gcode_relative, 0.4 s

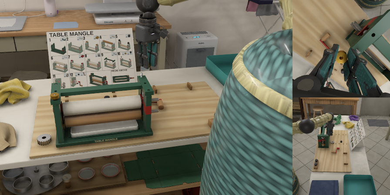R 639 -468 255, -1 0 -100, 31 95 -1, 23. Base. Camera 65 462 706, 46 -74 -49, -84 -54 2

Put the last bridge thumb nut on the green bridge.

G91 G1 X-2.8 Y43.0 Z8.2 A0.2 B-0.1 C22.1 S12.1
